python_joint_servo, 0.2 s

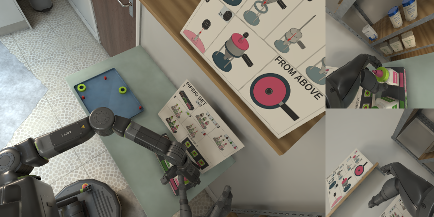R joints 69 -1 -2 121 11 -80 84, 531 -123 553, 63 77 11, 73 -63 26, 96, tips 15 -12 123, 21 106 124, 4 106 125, -13 107 122, -28 104 102. L joints 99 6 -90 59 96 -56 -6, 604 -88 148, 0 1 -100, -53 85 1, 53, tips 15 -13 124, 24 -81 126, 7 -81 126, -10 -41 63, -22 -40 55. Torso joints 237. Base. Camera 359 -83 1067, 30 34 -89, 88 -45 13
right.servo_j([1.210, -0.022, -0.040, 2.111, 0.197, -1.400, 1.472])
right.gripper.move(0.096)
right.move_thumb(0.015, -0.012, 0.123)
right.move_index(0.021, 0.106, 0.124)
right.move_middle(0.004, 0.106, 0.125)
right.move_ring(-0.013, 0.107, 0.122)
right.move_little(-0.028, 0.104, 0.102)
left.servo_j([1.721, 0.107, -1.565, 1.038, 1.673, -0.973, -0.101])
left.gripper.move(0.053)
left.move_thumb(0.015, -0.013, 0.124)
left.move_index(0.024, -0.081, 0.126)
left.move_middle(0.007, -0.081, 0.126)
left.move_ring(-0.010, -0.041, 0.063)
left.move_little(-0.022, -0.040, 0.055)
torso.move(0.237)
base.move(0.000, 0.000, 0.000)

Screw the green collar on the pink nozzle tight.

right.servo_j([1.212, -0.022, -0.040, 2.111, 0.197, -1.402, 1.473])
left.servo_j([1.819, 0.108, -1.721, 1.190, 1.437, -0.932, 0.559])
left.move_ring(-0.010, -0.041, 0.065)
left.move_little(-0.021, -0.039, 0.058)
